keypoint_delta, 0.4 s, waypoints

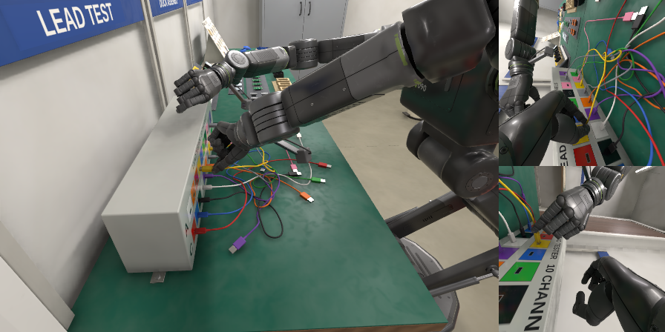R -179 236 578, -83 42 -37, 21 -37 -90, 6, tips 17 31 106, 18 62 108, 6 43 74, -10 40 66, -21 39 59. L -79 334 493, -64 77 -2, 3 0 -100, 0, tips 16 -38 125, 16 -53 126, 6 -44 74, -10 -41 66, -22 -39 60. Base. Camera 431, -1 56 83, 100 2 0

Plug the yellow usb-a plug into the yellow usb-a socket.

R499500499502500497499503505t500499500i500500500m500500500r500500500l500500500 L492502499499499496499499505t502480492i504522490m500500497r500500497l501499497 B500500500
